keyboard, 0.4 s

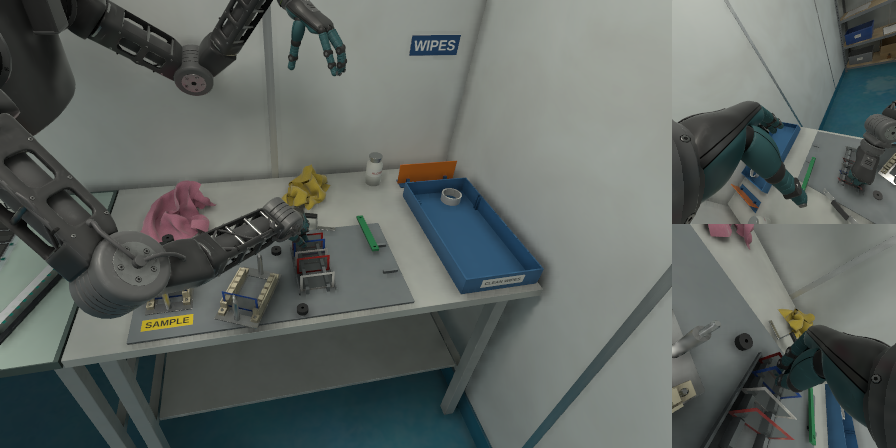R -54 705 785, 40 90 16, -24 -6 97, 0, tips 15 40 125, 24 53 126, 6 54 126, -10 40 66. L -37 297 917, 4 99 -14, -87 10 49, 96, tips 15 12 123, 21 -106 124, 4 -106 125, -13 -107 122. Base. Camera 1568, 3 63 77, 100 -5 0

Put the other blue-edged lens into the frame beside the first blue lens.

R> a11 r50 s13 e2 thumb 0 3 -1 index -1 -2 -2 middle 0 -2 -2 ring 0 0 -4
